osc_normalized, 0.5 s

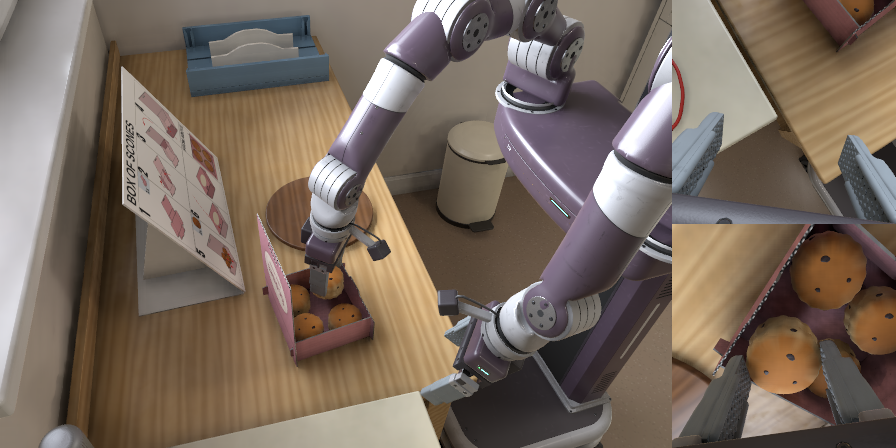R 520 -11 76, 5 -9 -99, 63 78 -4, 58. L 413 234 119, 34 -31 -89, -68 -73 0, 94. Base. Camera 683 579 803, -21 -68 -70, -96 29 1

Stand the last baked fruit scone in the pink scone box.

[0.022, 0.030, -0.166, -0.089, 0.071, -0.002, -0.17, 0.000, 0.000, 0.000, 0.000, 0.000, 0.000, -1.00, 0.000, 0.000, 0.000]
